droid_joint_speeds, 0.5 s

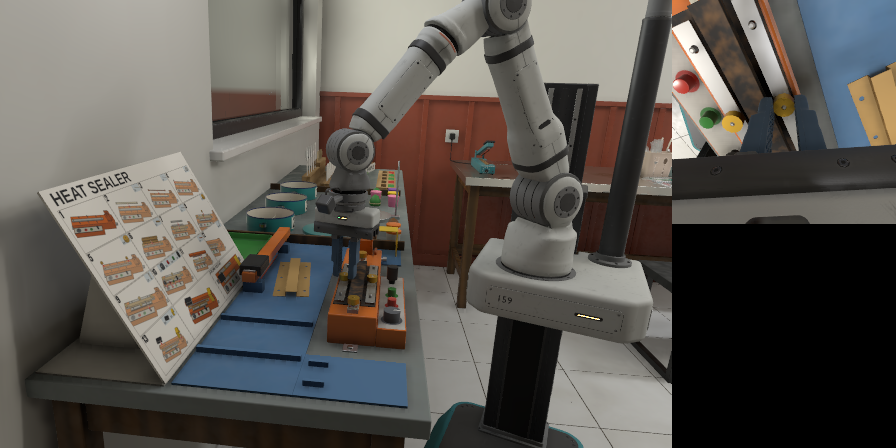R joints 43 22 117 0 41 132, 396 -307 878, 0 0 -100, 9 -100 0, 19. Torso joints 428. Base. Camera 1154 49 1201, -86 -43 -27, -45 89 3

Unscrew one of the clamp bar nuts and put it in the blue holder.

[0.00, 0.00, -0.01, 0.00, 0.01, -2.10, 1.00, 0.000, 0.000, 0.000, 0.000]
